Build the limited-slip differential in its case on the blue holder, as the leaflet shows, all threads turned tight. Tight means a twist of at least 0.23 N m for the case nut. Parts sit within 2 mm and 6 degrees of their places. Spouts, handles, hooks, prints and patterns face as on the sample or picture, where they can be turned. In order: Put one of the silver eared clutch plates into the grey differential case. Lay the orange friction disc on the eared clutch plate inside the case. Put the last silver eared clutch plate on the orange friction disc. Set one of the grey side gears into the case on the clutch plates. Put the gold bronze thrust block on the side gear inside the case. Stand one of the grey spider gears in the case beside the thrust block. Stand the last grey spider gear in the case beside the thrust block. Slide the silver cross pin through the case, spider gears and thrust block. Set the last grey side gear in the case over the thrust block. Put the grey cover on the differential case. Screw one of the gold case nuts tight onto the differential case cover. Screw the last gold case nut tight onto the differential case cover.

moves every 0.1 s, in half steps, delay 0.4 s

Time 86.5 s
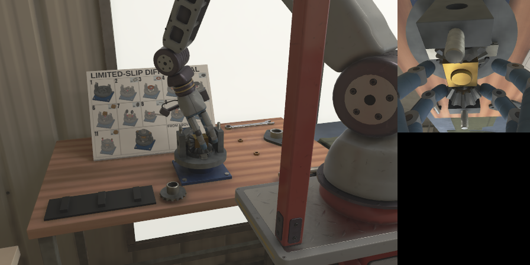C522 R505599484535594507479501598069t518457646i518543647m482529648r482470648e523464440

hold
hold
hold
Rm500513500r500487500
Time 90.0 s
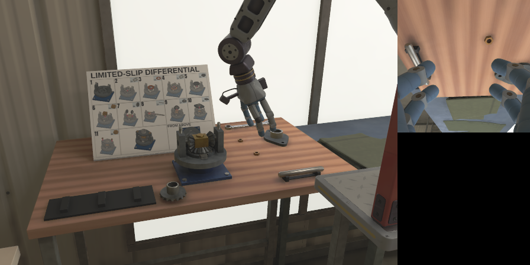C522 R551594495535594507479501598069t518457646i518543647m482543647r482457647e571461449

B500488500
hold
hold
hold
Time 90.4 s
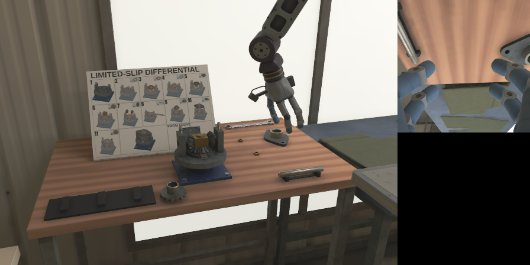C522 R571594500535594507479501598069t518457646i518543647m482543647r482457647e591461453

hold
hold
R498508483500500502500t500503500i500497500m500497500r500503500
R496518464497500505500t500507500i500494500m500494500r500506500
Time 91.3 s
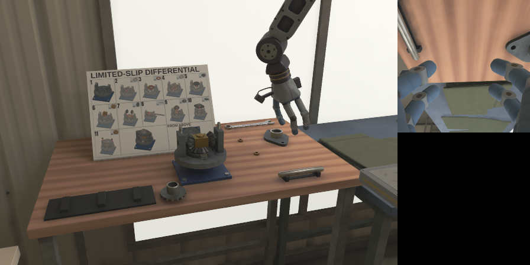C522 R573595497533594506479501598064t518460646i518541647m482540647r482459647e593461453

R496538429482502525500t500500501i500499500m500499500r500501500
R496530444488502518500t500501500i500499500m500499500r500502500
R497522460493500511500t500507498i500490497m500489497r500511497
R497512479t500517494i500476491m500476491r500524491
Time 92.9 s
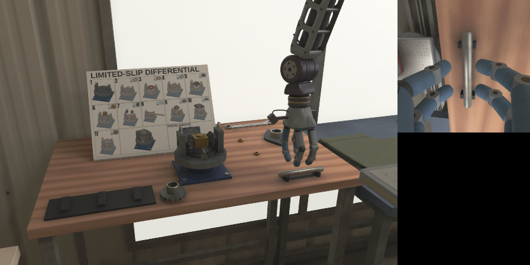C522 R570611469503599485477516596029t518477647i518523646m482523646r482477646e593461454

R500516500
hold
hold
hold
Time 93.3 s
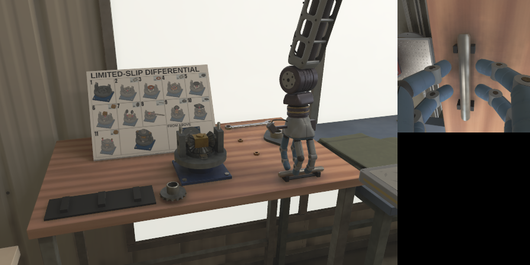C522 R570618469503599484477516596029t518477647i518523646m482523646r482477646e590466457

Rt500504500i500497500m500497500r500503500
Rt500506500i500496500m500496500r500505500
Ri500496500m500496500
Rt500506500i500496500m500496500r500505500
Rt500506500i500496500m500496500r500505500
Rt500506500i500496500m500496500r500505500
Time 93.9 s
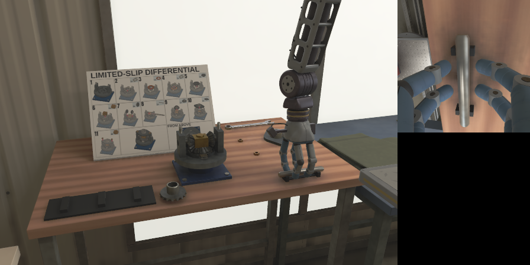C522 R570620469503599485477516596028t518478647i518523646m482522646r482478646e589468458

Rt500500499i500496500m500496500r500505500
Ri500496500m500496500r500505500
Rt500502499i500501500m500499500r500501500
Rt500514495i500487494m500486494r500515493
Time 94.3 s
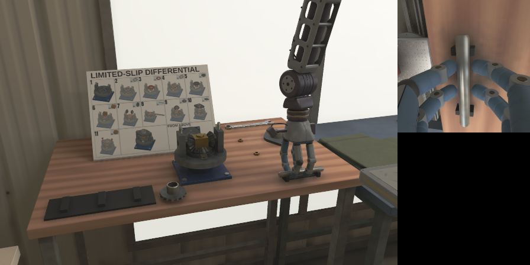C522 R570620469503599485477516596016t518485647i518518646m482517646r482484646e589468458

Rt500524490i500473486m500473486r500529484
Rt500529484i500463477m500463477r500538475
R498490502i500464478r500537476
R497474503500498500500r500536477
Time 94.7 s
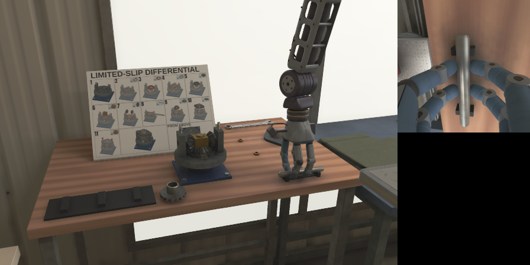C522 R570620469503599485477516596014t518485647i518515647m482515647r482485647e589467458

R490462508500486500500
R482462514502466500500
R476470517502450500500
R476476517504438501500
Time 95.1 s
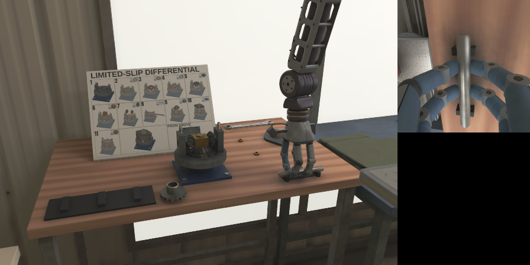C522 R570620469503599484477516596009t518488646i518513645m482513646r482488646e589467458

R478484516504434501500
R480486514504432501500
R480488514502432502500
R480488514502432502500
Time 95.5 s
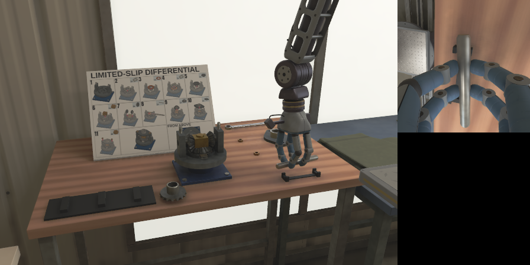C522 R567613471506599486458515590009t518489646i518514645m482513646r482488646e590463454

R480490514502432502500
R481488512503432503500
R480488514501432504500
R482488514501432504500
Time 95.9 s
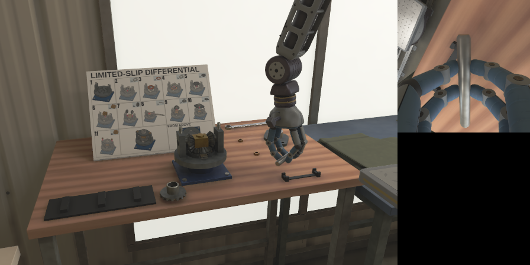C522 R563610475510599492422513561009t518489646i518514645m482513646r482488646e589463451

R482490514502432502500
R481490512502430502500
R480490514499430504500
R480490516499432504500
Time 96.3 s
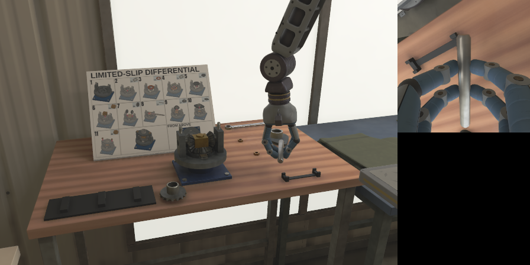C522 R559608477510600498402510518009t518489646i518514645m482513646r482488646e588462450

R482490516499432504500
R480490514498432502500
R482490514498432502500
R480490514498432502500
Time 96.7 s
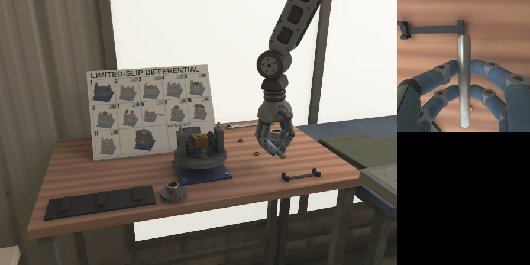C522 R555606480507600502405507470009t518489646i518514645m482513646r482488646e588462449

R482490514497430503500
R482490516497430503500
R482490516498432502500
R480492516498432502500
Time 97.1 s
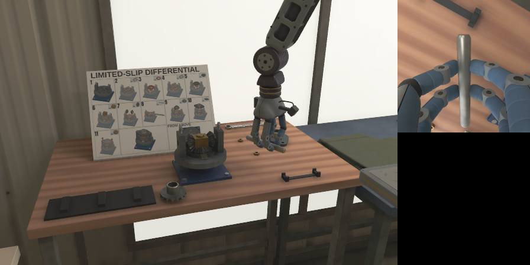C522 R551605484504600503429505430009t518489646i518514645m482513646r482488646e588462449

R478490516498432502500
R477490519498436500500
R475488521498446500500
R472488522498460500500
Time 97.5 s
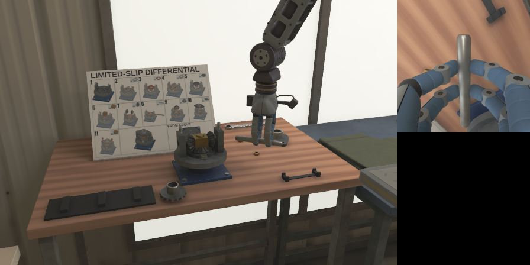C522 R548603487501600502470502405009t518489646i518514645m482513646r482488646e589462450

R478490517498478500500
R488494509500492500500t500526485m500464477
hold
hold
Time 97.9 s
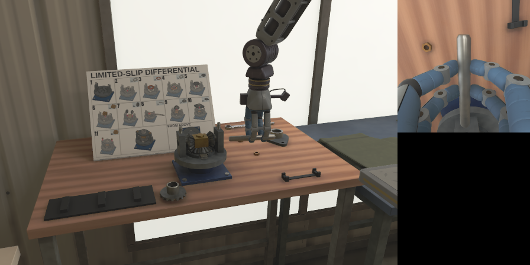C522 R543601490500600500513500401009t518489646i518514645m482513646r482488646e587464451

hold
R490500498500498500500
R480500496500496498500
R479500495
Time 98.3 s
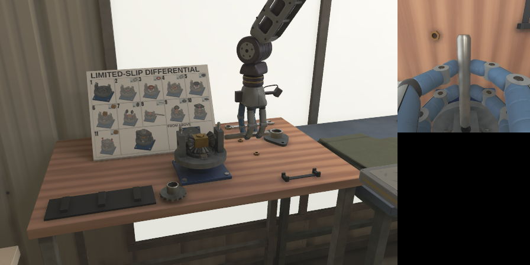C522 R540600493500600500523500403009t518489646i518513645m482513646r482488646e587465452

R482498496500500498500
R480498496
R477498495
R475500494
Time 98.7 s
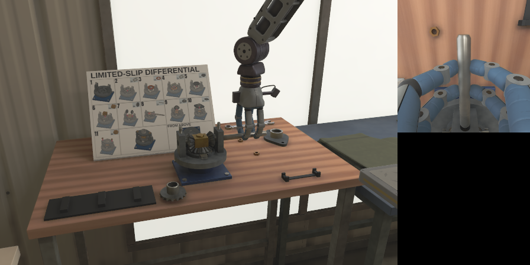C522 R538600492501600500524500403009t518489646i518513645m482513646r482488646e586465452

R473500494
R473500494
R473498494
R473500494
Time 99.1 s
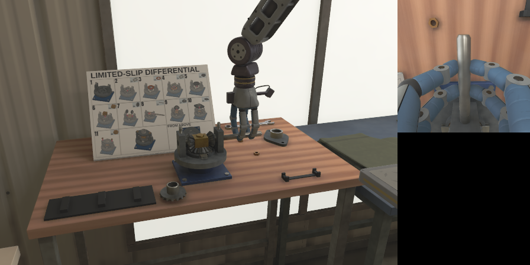C522 R534600491502600500524500403009t518488646i518513645m482513645r482488646e583467451

R475500494
R482500496
hold
hold
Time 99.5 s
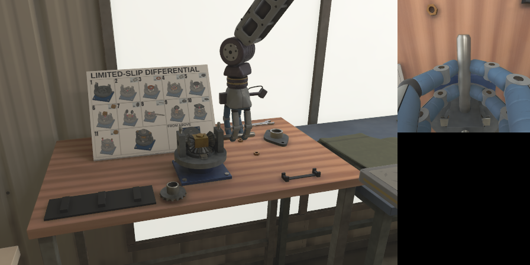C522 R528600490502600500524500403009t518488646i518513645m482513645r482488646e580469450

hold
Rt500514494i500480491m500480491r500520490
Rt500499500i500499500m500499500r500501500
Ri500501500m500501500r500499500
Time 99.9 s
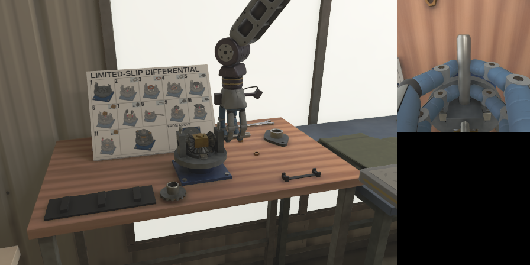C522 R525600489502600500524500403009t518488646i518513645m482513645r482488646e579470450

hold
Rt500500499i500500499
Ri500500499m500500499r500500499
Rt500497500i500503500m500503500r500497500
Rt500497500r500496500
Rr500497500
Rt500498500r500498500
